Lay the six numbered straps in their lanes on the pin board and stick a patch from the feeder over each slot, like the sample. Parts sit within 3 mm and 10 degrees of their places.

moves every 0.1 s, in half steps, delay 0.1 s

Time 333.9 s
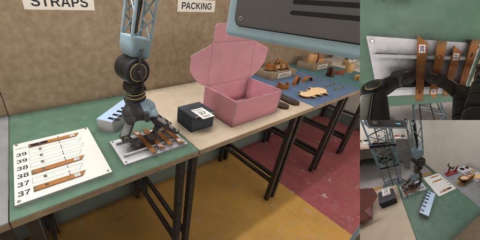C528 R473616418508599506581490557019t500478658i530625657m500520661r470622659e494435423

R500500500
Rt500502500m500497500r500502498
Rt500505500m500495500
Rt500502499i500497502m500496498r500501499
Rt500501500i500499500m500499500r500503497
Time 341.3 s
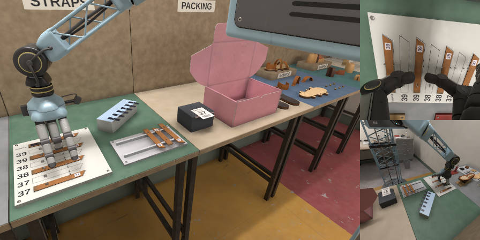C528 R404609400499600496561498420019t500477658i530624657m500520660r470620661e498475428

R555452515521462527500
R567458517523460525500e556422539
R579462522523460519500e564434539
R587466522523460515500
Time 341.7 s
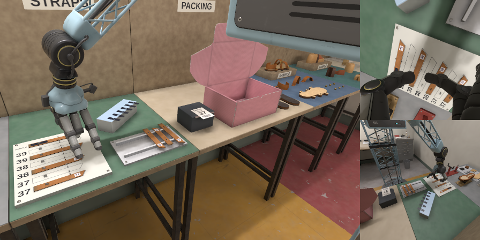C528 R415599404477597510577524441019t500477658i530624657m500520660r470621661e509456438

R593472527524460509500
R597480527524460503500
R599488529522460495500
R601496531519462487500
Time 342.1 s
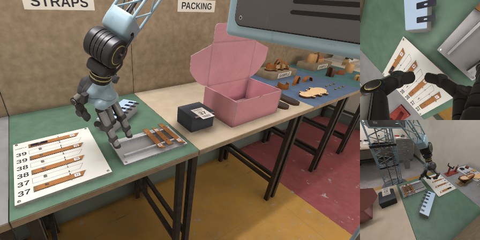C528 R435592409466592518588538473019t500477658i530624657m500520660r470621661e523445445

R601502531515462481500
R599508533511460475500
R597516533508458468500
R589522530504458464500
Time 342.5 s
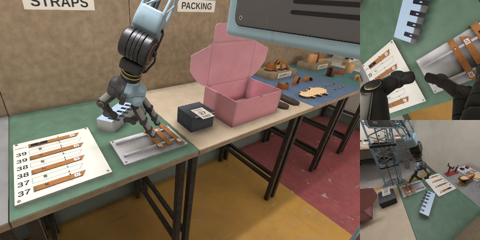C528 R459593417472594519596526509019t500477658i530624657m500520660r470621661e527430443

R571526525500462466500r500505496
R555526521496468468500
R541526516493472472500
R523520511495478478500r500501499e421486440
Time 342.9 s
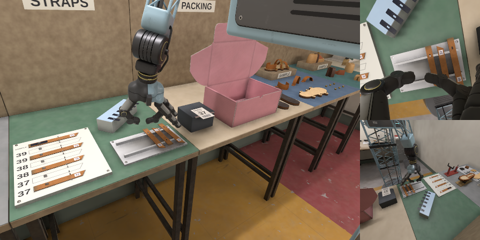C528 R474599421488598514594507533019t500477658i530624657m500520660r470624658e517423436

R514518507495484482500e438496453
R512518507495486482500e436502451
R512518507495486484500e436504449
R508520502497484486500e454512466
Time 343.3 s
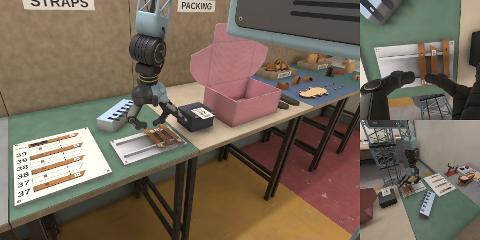C528 R479603423499600509589496546019t500477658i530624657m500520660r470625657e503421426

R510528502495486486500e480530495
R510532502495488488500e503538518
R506524500
hold
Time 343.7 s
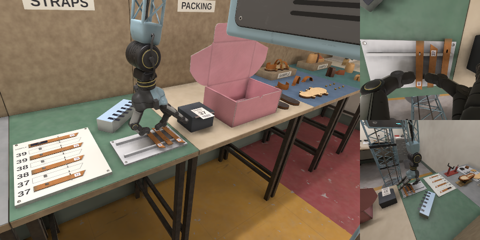C528 R480609424508599506583490556019t500477658i530624657m500520660r470625657e498428424

hold
hold
R500516502
R498532502
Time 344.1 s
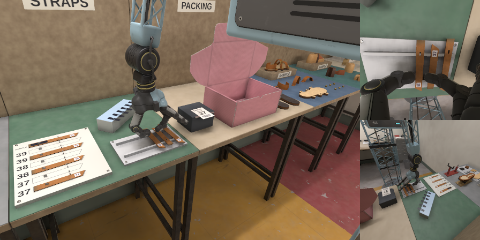C528 R480610423508599506582490556019t500477658i530624657m500520660r470625657e498428424

R498534502
R500524500500498500500
R500512500
R500504500
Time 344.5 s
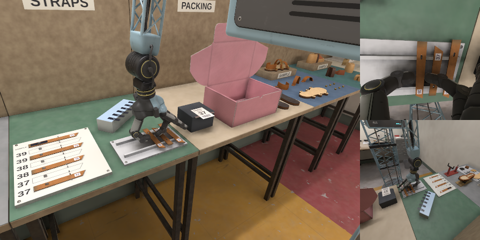C528 R480616424509599506582490556019t500477658i530624657m500520660r470625657e497433424

hold
hold
Rt500504500m500496500
Rt500505500m500495500
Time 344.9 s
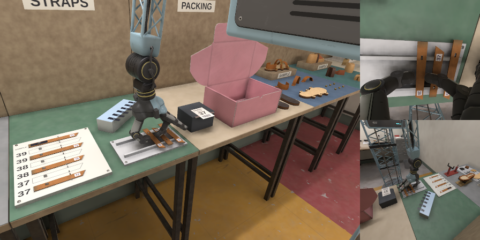C528 R480616424508599506582490556019t500477658i530624657m500520660r470625657e496434424

Rt500505500m500495500
Rt500501499i500500501m500498499
Rt500501499i500496504m500497498r500496503
Ri500494505m500496498r500494505
Ri500493506r500493506
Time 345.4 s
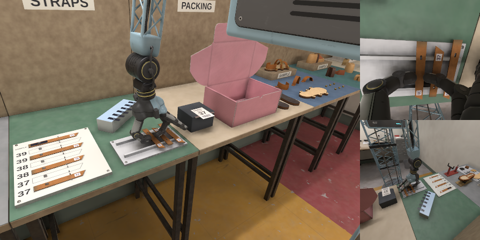C528 R480616424508599506582490556013t500481658i530624657m500517660r470624658e496434424

Ri500493505r500492506
Ri500493505r500493505
Ri500494504
Ri500495503r500496503
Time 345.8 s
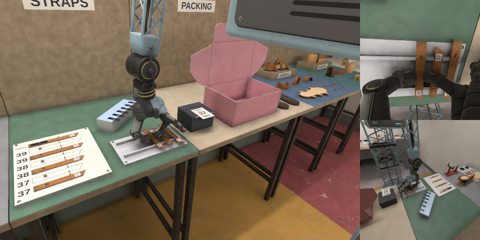C528 R480616424508599506582490556013t500481658i530615664m500516660r470615665e496434424

R496490500502498502500
R492474498504492506500
R490464496506486510500e499462486
R488470491506484510500e520472509
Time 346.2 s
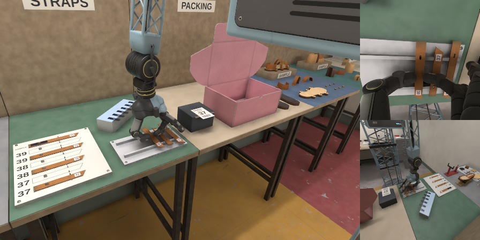C528 R479614424506600507581491558012t500481658i530610667m500516660r470611668e494431422

R488480493506484510500e535490528
R484484493506484510500
R482484491506484510500
R484484493505484512500
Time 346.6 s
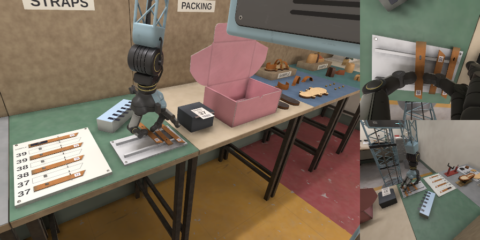C528 R477609422498599512574493567012t500481658i530610667m500516660r470611668e500427426

R475482489507478514500
R451474478513464519500
R426468464517454523500
R410470458517452521500
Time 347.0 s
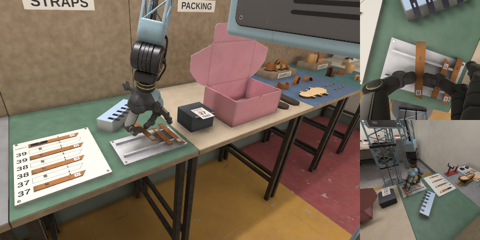C528 R470604419485598517561495579012t500481658i530610667m500516660r470611668e509427432

R404478457515452515500
R400486457516454509500
R400494457514456503500
R400498457510458496500
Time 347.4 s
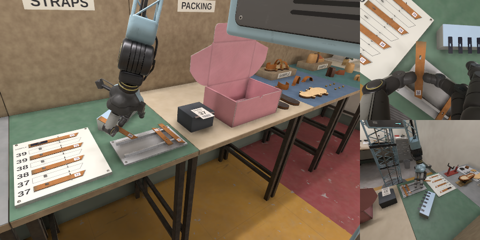C528 R447599409467592520526489596012t500481658i530610667m500516660r470611668e499428424

R406502463508460492500
R419506468506466490500
R435508473505470488500
R443508477505474488500
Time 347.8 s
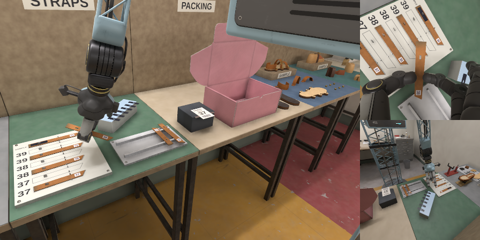C528 R431600402467593516501483599012t500481658i530610667m500516660r470611668e485426410

R449510480505476486500
R457512482503478486500
R461510484503478486500
R463512488503478486500
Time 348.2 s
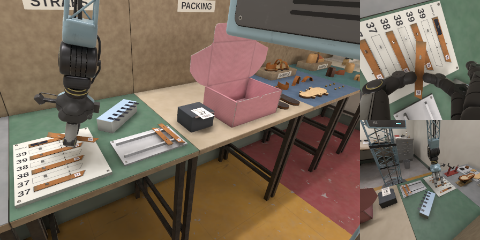C528 R420603397473596512481482596012t500481658i530610667m500516660r470611668e472425389

R461514486503478484500
R463520486503476482500
R465522486503472480500e459550388
R471526489503472478500e468560412
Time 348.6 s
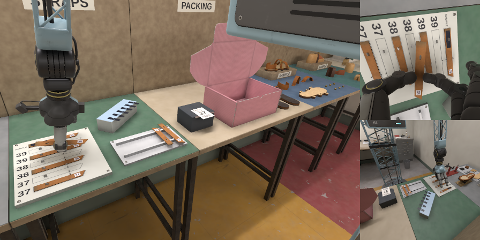C528 R412606394482598509462484591012t500481658i530610667m500516660r470611668e460431364

R478530493503476482500
R486530495503484488500
R496520498500492494500
R500506500
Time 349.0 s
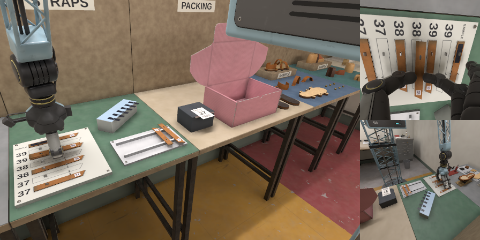C528 R407613392494599509445490583012t500481658i530610667m500516660r470611668e455443351

hold
hold
R502502496
R502506494
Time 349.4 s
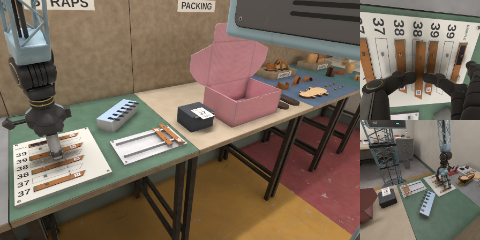C528 R407613392494599508444490582012t500481658i530610667m500516660r470611668e455443351

R504508494
R504506494
R502506496
R500506498
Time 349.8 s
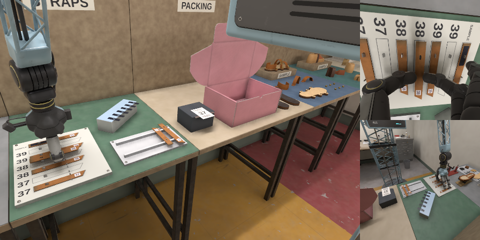C528 R408615391494599508444490582012t500481658i530610667m500516660r470611668e455444351

R500506500
R502508500
R502508500
R502508500
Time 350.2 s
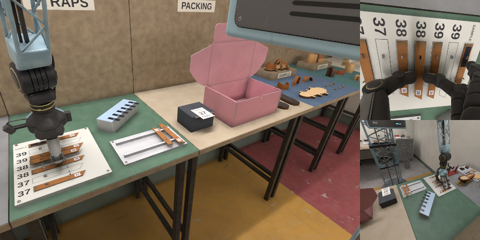C528 R408616391494599508444490582012t500481658i530610667m500516660r470611668e455445351

hold
R500502500
hold
hold
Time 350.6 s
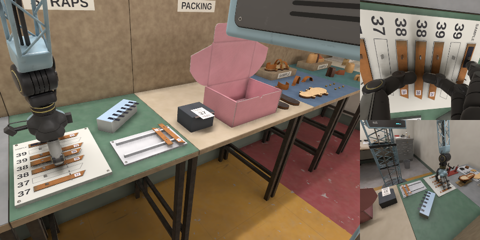C528 R408617391494599508444490582012t500481658i530610667m500516660r470611668e455446351

Rm500498499
Rm500499500
Rt500499500m500501500
hold
Rt500498500m500502500
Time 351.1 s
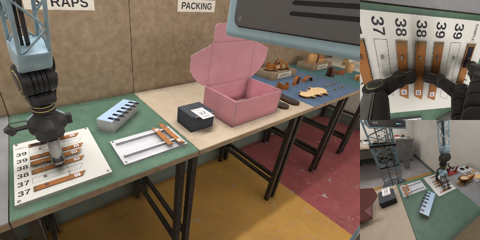C528 R408617391494599508444490582013t500480658i530610667m500516660r470611668e455447351

Rt500497500i500504497m500504500r500504497
Rt500498500i500509494r500509494
Ri500511492r500511492
Ri500510493r500509493
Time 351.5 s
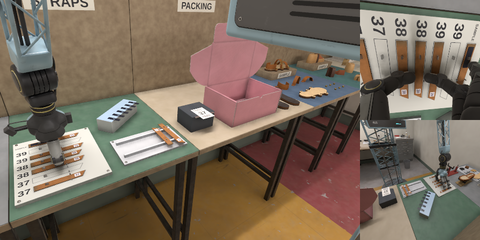C528 R408617391494599508444490582018t500478658i530616664m500519660r470616664e455446351

Ri500506495r500506495
Ri500503497
hold
Ri500503497
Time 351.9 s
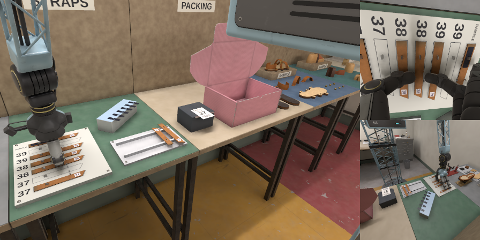C528 R408617391494599508444490582019t500478658i530621661m500520660r470624658e455446351

R502496502t500498500i500503497m500502500r500501499
R508478504502506506500t500495500i500503497m500505500
R516462507501514512500t500492500m500508500
R525460511499522516500t500491501i500503497m500508500
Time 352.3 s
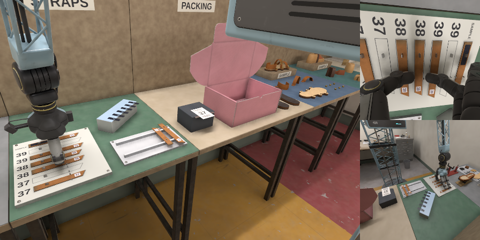C528 R409615391492599509447488584024t500475658i530618663m500523660r470623658e455444352

R533468516497526518500t500493500i500503497m500506500r500502498
R537474518497526518500t500496500
R539474518499526518500
R543478518497526518500i500506495
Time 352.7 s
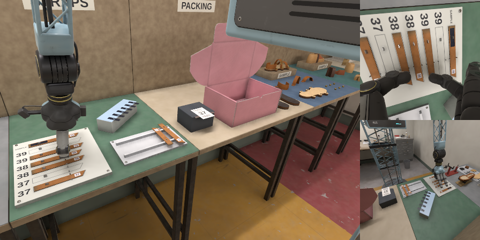C528 R416607395479597512468482593038t500468658i530615665m500530660r470623659e463429372

R547482520497524516500e554478617
R547482524497524516500e555482605
R555482525495526516500i500505496e559486601
R574482534493532518500i500505496e567488603
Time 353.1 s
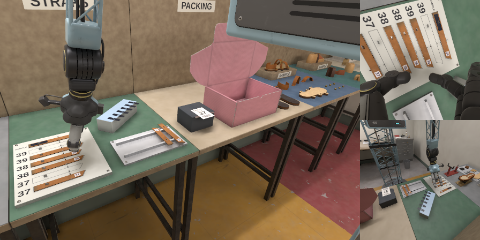C528 R425603399472595515486480597039t500468658i530619662m500530660r470623659e472426389

R592482545493538518500i500505496e571490600
R600486547491542516500i500504496e577492598
R600492547492542510500
R602498549490542504500
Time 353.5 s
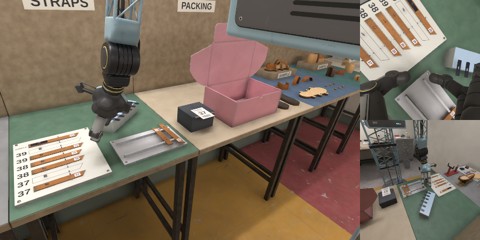C528 R447599410467592520520486597039t500467658i530623658m500530660r470623659e490423414

R600502551488542499500
R600506551486544493500
R598510551485546489500
R592518546483548481500
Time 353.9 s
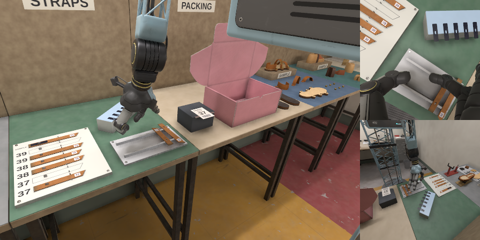C528 R465600420475594521547493588039t500467658i530624657m500530660r470623659e501423424

R582522542481548477500
R553518531483540479500
R531516520487530481500
R521514515491526482500
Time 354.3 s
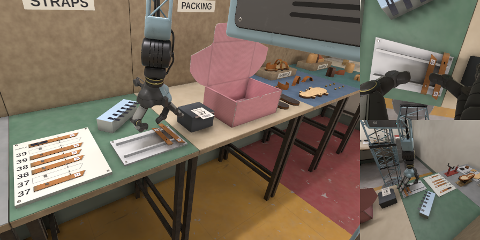C528 R480604427493599513572495570039t500468658i530624657m500530660r470623659e501421423

R515516513491524482500
R510520510493520484500
R504520508495514488500
hold
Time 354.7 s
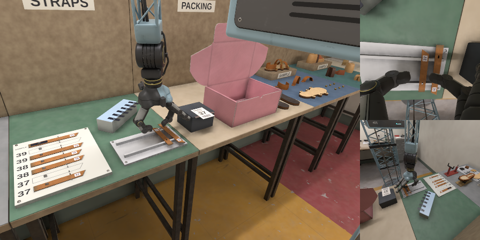C528 R484609429506600506582491557039t500468658i530624657m500530660r470623659e483425406

hold
hold
hold
R502518498
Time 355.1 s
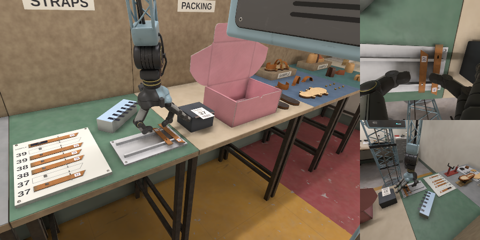C528 R484609429508600506582490556039t500468658i530624657m500530660r470623659e478428400

R504534496
R504538498
R504528500
R500514500
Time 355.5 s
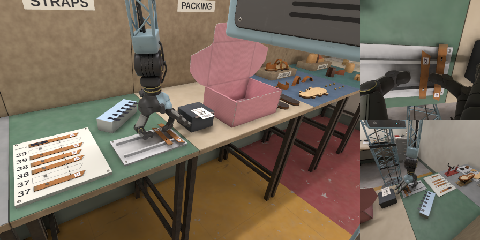C528 R485616429509599506582490556039t500468658i530624657m500530660r470623659e478434403

hold
hold
hold
Rt500504500m500496500r500502498
Rt500508500m500493500
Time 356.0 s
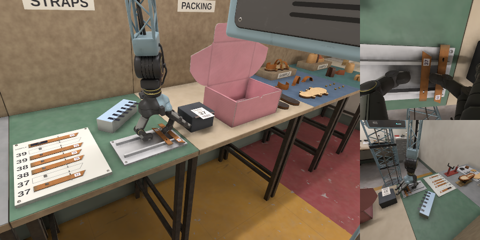C528 R485617429508599506582490556039t500468658i530624657m500530660r470623659e478434404

Rt500511500m500490500
Rt500511500m500489500
Rt500509500m500501500
Rt500499500m500499500
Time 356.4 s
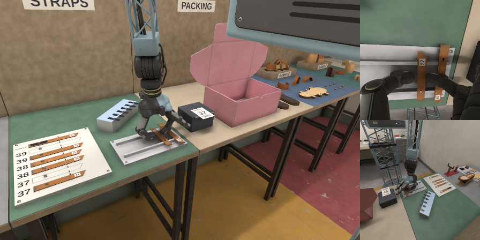C528 R485617429508599506582490556018t500478658i530624657m500519660r470622659e478434404

Rt500497499i500497503m500496498r500501499
Ri500494505r500498501
Rt500500499i500501500m500499500r500503497
Rt500505500m500498501
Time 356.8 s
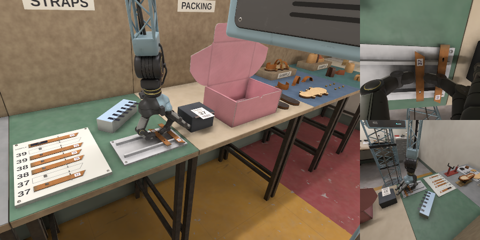C528 R485617429508599506582490556017t500477657i530621660m500517659r470618663e478434404

Rm500498501
hold
Rt500499500m500499499
Rt500500499i500495504m500497498r500501499
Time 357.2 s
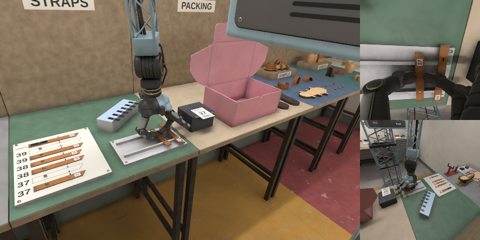C528 R485617429508599506582490556013t500480658i530624657m500517660r470621660e478434404

Ri500493506r500499501
Rt500502499i500493506m500497499r500498502
Ri500493506r500498502
Ri500493505
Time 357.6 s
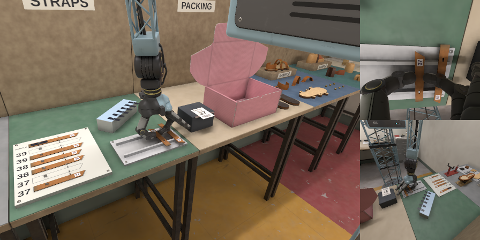C528 R485617429508599506582490556013t500480657i530618662m500516660r470619662e478434404

Ri500495503
R500492498500496500500r500499500
R496476496502486502500i500498501
R494466494502472504500
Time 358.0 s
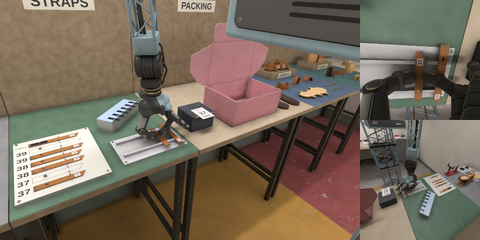C528 R485616429508599506581490558012t500480657i530612667m500516660r470615665e478434404

R492468492502454506500
R489474487504442508500
R485476485506440508500r500505496
R483476483508440508500
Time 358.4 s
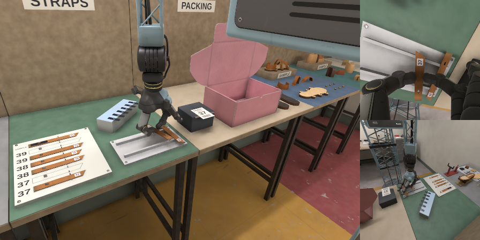C528 R483609427500599511556491582012t500480657i530611667m500516660r470611668e488425413

R477478481510440508500
R477482479510440506500
R475482477510440504500
R473482475512440505500
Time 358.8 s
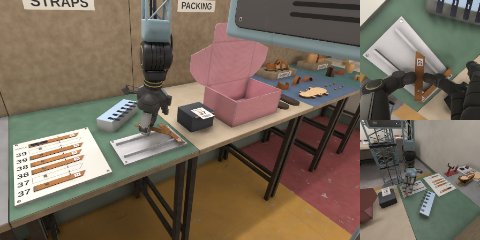C528 R478605423489598515515486598012t500480657i530611667m500516660r470612668e494422418

R471484475514442505500
R469486472514442503500
R465488472516442501500
R463488470516442501500
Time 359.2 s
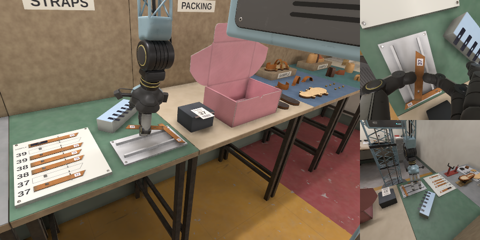C528 R471601417479596518472476593012t500480657i530611667m500516660r470612668e492419415

R465490468516442499500
R463490468518442497500
R461492468518442497500
R460492466518442497500
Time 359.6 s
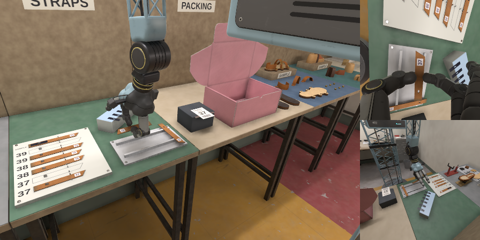C528 R463599411472594520435466568012t500480657i530611667m500516660r470612668e484418404

R460494468518442495500
R458496466518442493500
R458498464520442493500
R458498466518444491500e456504412
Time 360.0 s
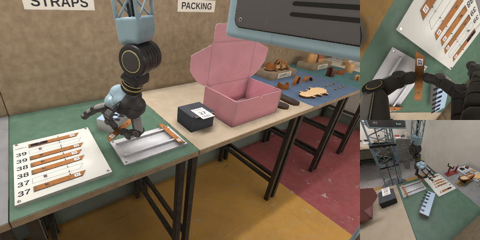C528 R453598403466592519410463523012t500480657i530611667m500516660r470612668e472419385

R458498466518444491500
R458500466519442489500
R460504466517442487500
R460504468517442487500
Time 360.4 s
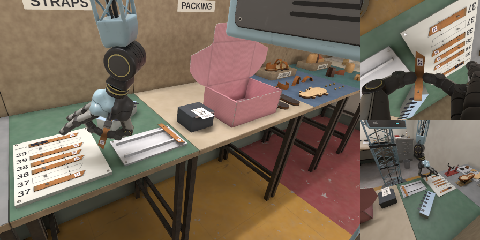C528 R446598396466593516407468484012t500480657i530611667m500516660r470612668e467419372

R461504468515444487500
R460506468515442487500
R461508470513442485500
R463510470511442485500
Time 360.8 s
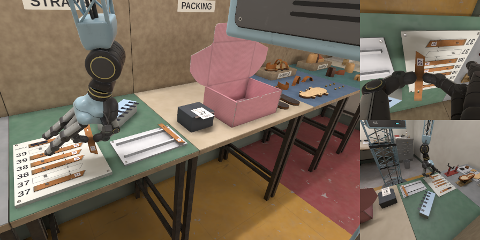C528 R436600388470595512424483438012t500480657i530611667m500516660r470612668e462421358

R465508472511442485500
R467510474509442484500
R467512474507442484500
R471516479505442482500
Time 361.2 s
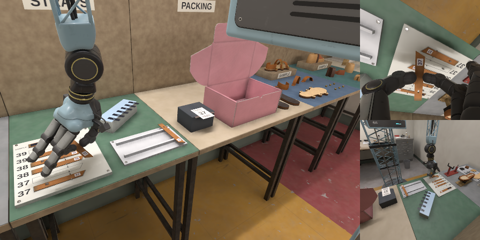C528 R430602383476597507452495413012t500480657i530611667m500516660r470612668e461422356

R473518481503442482500
R475518483501444484500
R477516485501446486500e534532620
R479516487499446486500e535544612
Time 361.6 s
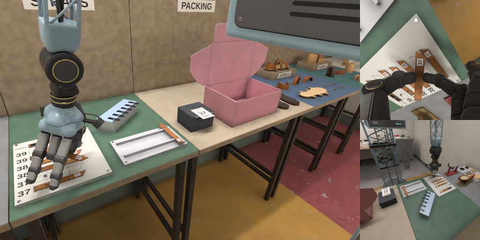C528 R424605379487599502493501400012t500480657i530611667m500516660r470612668e465425374

R483520485495444486500e537558610
R485520489493444486500
R486522491491444486500
R488524491491448488500
